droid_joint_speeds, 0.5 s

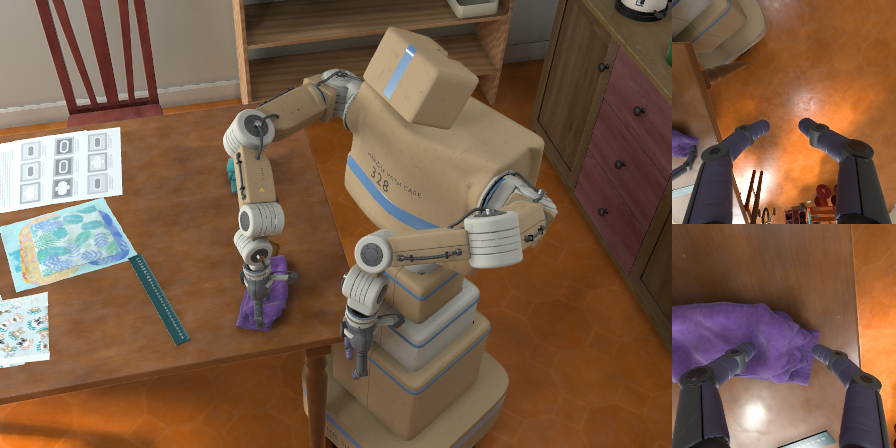R joints 104 0 -119 73 -67 22 122, 431 -107 802, -6 -1 -100, 74 67 -5, 60, tips 0 -39 146, 0 38 147. L joints 130 18 -127 94 -61 29 45, 449 206 936, 7 -3 -100, 49 87 1, 30, tips 0 24 146, 0 -23 147. Torso joints 418. Base. Camera 1100 829 2265, -48 -50 -72, -73 69 1

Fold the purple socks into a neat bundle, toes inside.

[0.00, 0.06, 0.02, 0.10, 0.00, -0.05, 0.04, 0.67, 0.000, 0.012, 0.000, 0.000, -0.011, 0.000, 0.00, 0.00, 0.00, 0.00, 0.00, 0.00, 0.00, 0.76, 0.000, 0.000, 0.000, 0.000, 0.000, 0.000, 0.000, 0.000, 0.000, 0.000]
